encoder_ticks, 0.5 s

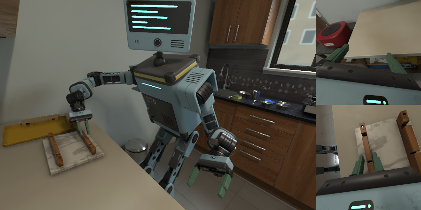R joints 107 53 -95 106 -73 49 -45, 491 -142 877, 3 61 -79, 100 -4 1, 26. L joints -11 2 52 144 55 -54 131, 308 471 890, 90 15 -41, -4 -91 -42, 110. Torso joints 409. Base. Camera 710 636 1300, -66 -69 -31, -74 67 7
3268,2645,963,3252,1219,2609,1533,26,1928,2068,2636,3685,2674,1437,3534,110,409,0,0,2048

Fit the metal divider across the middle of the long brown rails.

3315,2783,966,3294,1196,2599,1653,9,1928,2067,2635,3682,2673,1438,3532,110,410,0,0,2048
